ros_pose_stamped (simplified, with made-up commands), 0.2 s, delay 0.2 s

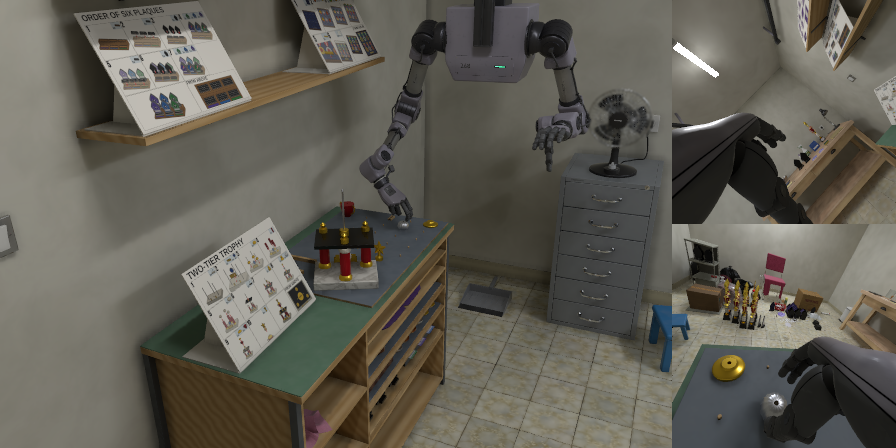R 177 -265 72, -28 14 -95, 49 87 -1, 54, tips 15 12 124, 24 81 125, 5 81 125, -11 40 66, -27 38 59. L 421 286 427, 76 4 -65, -65 20 -74, 96, tips 15 12 123, 26 -105 124, 5 -106 125, -16 -106 122, -40 -102 103. Base. Camera 2275 594 975, -81 -45 -38, -47 88 -4
right_pose: {position: {x: 0.1771, y: -0.2652, z: 0.0721}, orientation: {x: -0.252, y: -0.955, z: -0.033, w: 0.154}}
right_gripper: {position: 0.0536}
right_thumb: {thumb_x: 0.0146, thumb_y: 0.0122, thumb_z: 0.1243}
right_index: {index_x: 0.0236, index_y: 0.0807, index_z: 0.1253}
right_middle: {middle_x: 0.0050, middle_y: 0.0809, middle_z: 0.1255}
right_ring: {ring_x: -0.0113, ring_y: 0.0403, ring_z: 0.0659}
right_little: {little_x: -0.0271, little_y: 0.0377, little_z: 0.0592}
left_pose: {position: {x: 0.4207, y: 0.2858, z: 0.4270}, orientation: {x: -0.580, y: 0.700, z: -0.248, w: 0.334}}
left_gripper: {position: 0.0960}
left_thumb: {thumb_x: 0.0150, thumb_y: 0.0120, thumb_z: 0.1231}
left_index: {index_x: 0.0259, index_y: -0.1054, index_z: 0.1244}
left_middle: {middle_x: 0.0050, middle_y: -0.1062, middle_z: 0.1253}
left_ring: {ring_x: -0.0161, ring_y: -0.1064, ring_z: 0.1217}
left_little: {little_x: -0.0397, little_y: -0.1020, little_z: 0.1032}
base: {forward: 0.0000, left: 0.0000, turn_left: 0.000}

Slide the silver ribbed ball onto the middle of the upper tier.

right_pose: {position: {x: 0.1768, y: -0.2655, z: 0.0674}, orientation: {x: -0.253, y: -0.954, z: -0.032, w: 0.155}}
right_gripper: {position: 0.0534}
right_thumb: {thumb_x: 0.0146, thumb_y: 0.0120, thumb_z: 0.1243}
right_index: {index_x: 0.0237, index_y: 0.0809, index_z: 0.1253}
right_middle: {middle_x: 0.0050, middle_y: 0.0810, middle_z: 0.1255}
right_ring: {ring_x: -0.0114, ring_y: 0.0403, ring_z: 0.0660}
right_little: {little_x: -0.0274, little_y: 0.0378, little_z: 0.0587}
left_pose: {position: {x: 0.4204, y: 0.2857, z: 0.4269}, orientation: {x: -0.580, y: 0.700, z: -0.248, w: 0.334}}
base: {forward: -0.0001, left: -0.0001, turn_left: 0.000}
